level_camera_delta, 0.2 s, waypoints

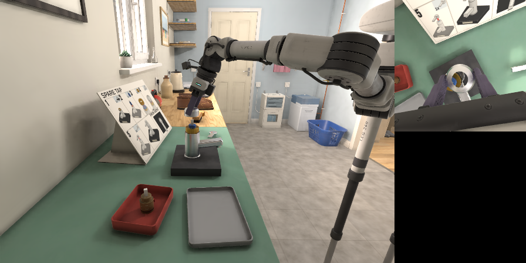R -19 185 748, -37 93 10, 27 1 96, 53. Camera 383, 0 34 94, 100 -1 0

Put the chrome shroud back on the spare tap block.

R503500473500498500490
